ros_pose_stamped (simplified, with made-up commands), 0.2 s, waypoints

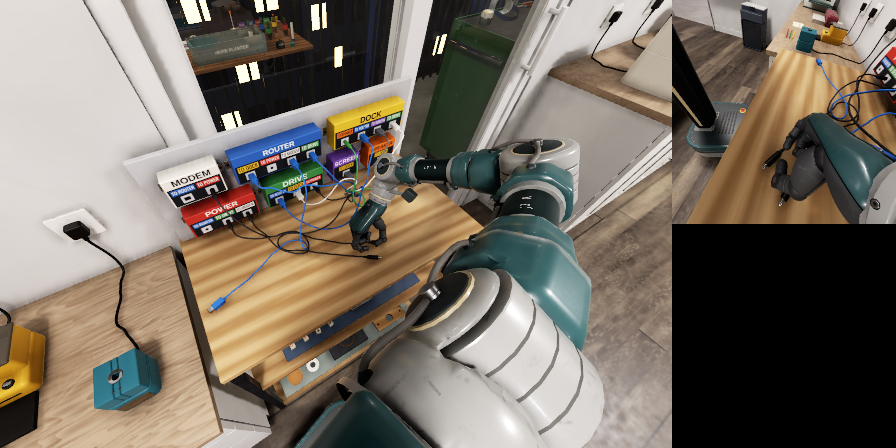R 324 -424 33, -39 7 -92, 38 92 -9, 7, tips 17 29 106, 18 60 107, 7 43 74, -10 40 65, -21 39 59. Base. Head -46 52. Camera 104 -61 671, 43 -44 -79, -72 -70 0
pose: {position: {x: 0.3239, y: -0.4241, z: 0.0330}, orientation: {x: -0.199, y: -0.959, z: 0.004, w: 0.204}}
gripper: {position: 0.0074}
thumb: {thumb_x: 0.0174, thumb_y: 0.0292, thumb_z: 0.1060}
index: {index_x: 0.0182, index_y: 0.0600, index_z: 0.1071}
middle: {middle_x: 0.0065, middle_y: 0.0434, middle_z: 0.0736}
ring: {ring_x: -0.0100, ring_y: 0.0404, ring_z: 0.0655}
little: {little_x: -0.0210, little_y: 0.0393, little_z: 0.0592}
base: {forward: 0.0000, left: 0.0000, turn_left: 0.000}
head: {pan: -0.800, tilt: 0.900}

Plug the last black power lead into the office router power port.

pose: {position: {x: 0.3298, y: -0.4253, z: 0.0352}, orientation: {x: -0.122, y: -0.971, z: 0.014, w: 0.205}}
gripper: {position: 0.0013}
thumb: {thumb_x: 0.0184, thumb_y: 0.0353, thumb_z: 0.1040}
index: {index_x: 0.0192, index_y: 0.0560, index_z: 0.1051}
middle: {middle_x: 0.0065, middle_y: 0.0434, middle_z: 0.0716}
ring: {ring_x: -0.0100, ring_y: 0.0404, ring_z: 0.0635}
little: {little_x: -0.0210, little_y: 0.0393, little_z: 0.0572}
base: {forward: -0.0001, left: 0.0001, turn_left: 0.000}
